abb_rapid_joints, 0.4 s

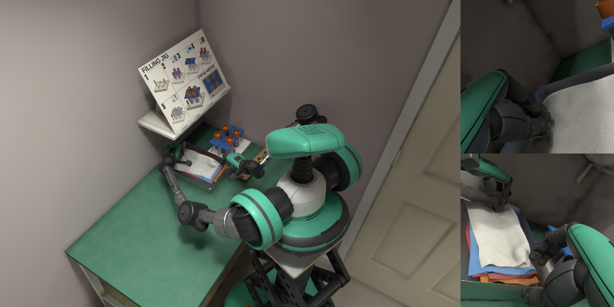R joints 98 29 -117 124 11 -85 119, 484 -15 89, 44 8 -89, 90 -7 44, 35, tips 15 22 124, 24 71 126, 7 72 126, -10 40 66, -21 40 59. L joints 59 18 -39 47 94 -37 -57, 729 89 49, 33 -39 -86, -65 57 -51, 0, tips 15 -41 125, 23 -48 125, 7 -52 126, -10 -40 59, -21 -40 53. Torso joints 239. Base. Camera -397 657 1273, 56 -44 -70, -61 -79 1
T_ROB_R: MoveAbsJ [97.8,29.4,-116.7,124.0,11.5,-85.3,118.7], vmax, fine, tool0;
T_ROB_R: g_MoveTo 34.8;
T_ROB_R: Set_thumb [14.7,21.6,124.5];
T_ROB_R: Set_index [24.1,71.2,125.6];
T_ROB_R: Set_middle [6.6,71.7,125.6];
T_ROB_R: Set_ring [-9.9,39.9,65.9];
T_ROB_R: Set_little [-21.3,39.5,59.1];
T_ROB_L: MoveAbsJ [59.1,17.7,-38.8,47.2,93.9,-36.6,-57.1], vmax, fine, tool0;
T_ROB_L: g_MoveTo 0.0;
T_ROB_L: Set_thumb [14.8,-40.8,125.5];
T_ROB_L: Set_index [23.3,-47.6,124.8];
T_ROB_L: Set_middle [7.4,-52.1,126.5];
T_ROB_L: Set_ring [-9.8,-40.0,58.9];
T_ROB_L: Set_little [-21.3,-39.8,53.1];
Set_torso [239.2];
Set_base [0.0,0.0,0.0];

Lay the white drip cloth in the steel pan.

T_ROB_R: g_MoveTo 34.6;
T_ROB_R: Set_thumb [14.6,21.4,124.7];
T_ROB_R: Set_middle [6.7,71.9,125.7];
T_ROB_R: Set_little [-21.1,39.5,59.1];
T_ROB_L: MoveAbsJ [60.6,16.1,-39.2,45.5,93.2,-36.4,-56.4], vmax, fine, tool0;
T_ROB_L: Set_thumb [16.8,-59.7,118.6];
T_ROB_L: Set_index [21.2,-41.4,122.9];
T_ROB_L: Set_middle [5.6,-42.7,121.8];
T_ROB_L: Set_ring [-9.8,-41.5,56.0];
T_ROB_L: Set_little [-21.4,-41.3,51.5];
